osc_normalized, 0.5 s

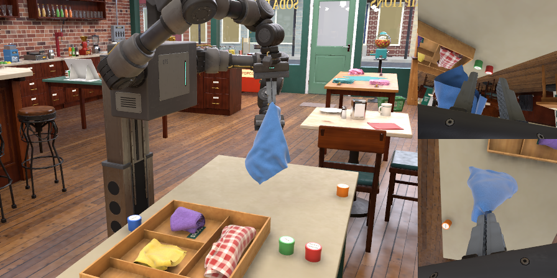R 547 -55 419, 6 2 -100, -90 -44 -6, 2. L 503 88 223, 35 -61 -71, 87 50 0, 30. Base. Camera 1000 -1351 657, -45 85 -26, 88 47 0

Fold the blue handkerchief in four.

[-0.004, 0.002, 0.005, 0.008, -0.003, -0.128, 0.99, 0.000, 0.000, 0.000, 0.000, 0.000, 0.000, 0.46, 0.000, 0.000, 0.000]
